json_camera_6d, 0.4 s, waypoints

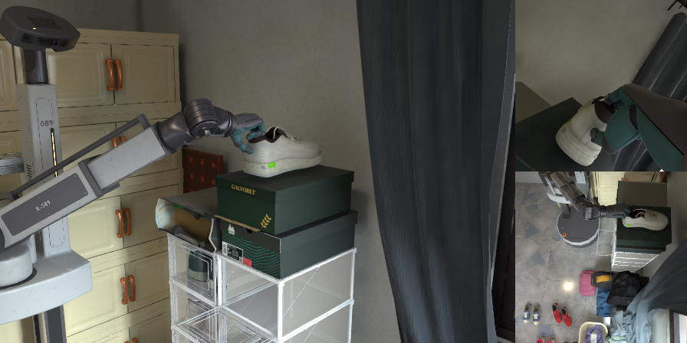R -13 -72 1267, 36 68 64, 50 -72 48, 20, tips 15 29 121, 23 73 122, 7 56 123, -8 28 64, -17 31 57. Camera 1594, 0 -98 -22
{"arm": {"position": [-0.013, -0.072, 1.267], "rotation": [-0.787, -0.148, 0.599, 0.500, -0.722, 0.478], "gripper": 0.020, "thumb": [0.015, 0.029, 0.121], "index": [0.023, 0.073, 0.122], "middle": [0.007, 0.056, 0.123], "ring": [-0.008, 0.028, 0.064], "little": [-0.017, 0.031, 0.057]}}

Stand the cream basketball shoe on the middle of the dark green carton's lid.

{"arm": {"position": [-0.014, -0.058, 1.270], "rotation": [-0.788, -0.148, 0.598, 0.493, -0.733, 0.468], "gripper": 0.005, "thumb": [0.016, 0.048, 0.115], "index": [0.023, 0.070, 0.122], "middle": [0.006, 0.047, 0.119], "ring": [-0.008, 0.029, 0.063], "little": [-0.017, 0.031, 0.057]}}
